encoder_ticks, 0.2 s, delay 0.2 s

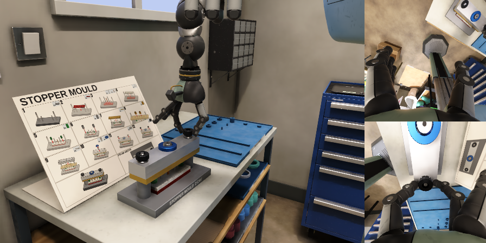R joints 101 22 -130 110 -53 -3 -163, 454 -123 145, 1 0 -100, 92 -39 1, 30, tips 0 -24 145, 23 103 128, 0 23 148, -23 103 128. L joints 151 50 -125 136 -74 36 -101, 373 241 446, 0 0 -100, 0 -100 0, 126, tips 0 76 145, 23 -74 147, 0 -74 147, -23 -74 147. Torso joints 928. Base. Camera 355 640 418, 15 -94 -31, -99 -15 1
3195,2300,573,3298,1442,2017,190,30,0,-24,145,23,103,128,0,23,148,-23,103,128,3764,2614,625,3596,1204,2453,904,126,0,76,145,23,-74,147,0,-74,147,-23,-74,147,928,0,0,2048

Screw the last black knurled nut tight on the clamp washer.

3195,2299,573,3299,1442,2016,191,11,0,-14,143,23,104,128,0,10,147,-23,103,128,3764,2615,625,3596,1204,2453,904,126,0,76,145,23,-74,147,0,-74,147,-23,-74,147,928,0,0,2048
